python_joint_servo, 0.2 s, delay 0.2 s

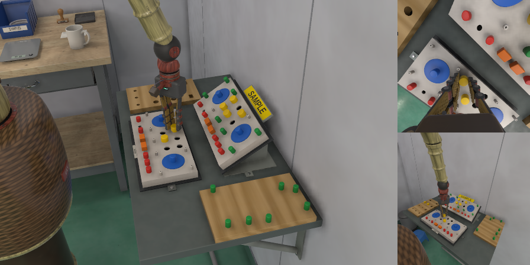R joints -33 34 42 82 -1 22 -22, 493 295 60, 0 -1 -100, 82 -57 0, 22. Torso joints 430. Base. Camera 547 -825 848, 2 80 -60, 100 -6 -4
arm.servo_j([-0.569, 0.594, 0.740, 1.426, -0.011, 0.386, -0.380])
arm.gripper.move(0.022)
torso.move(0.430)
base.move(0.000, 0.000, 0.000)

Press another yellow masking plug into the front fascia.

arm.servo_j([-0.569, 0.632, 0.741, 1.397, -0.011, 0.376, -0.380])
arm.gripper.move(0.000)
